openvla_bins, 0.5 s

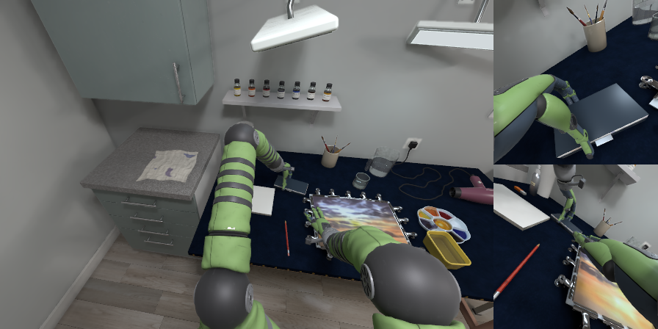R 293 310 882, 3 64 77, 15 -76 63, 31, tips 63 122 85, 27 162 112, 4 174 119. L 221 99 1172, 17 79 59, -43 59 -68, 86, tips 17 12 142, 23 -89 144, 6 -89 144. Camera 852, 0 -77 -64

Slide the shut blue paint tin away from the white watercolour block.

128 128 128 128 128 128 67 128 128 128 128 128 128 128 128 128 114 97 167 128 95 102 154 127 127 128 128 128 128 128 128 128
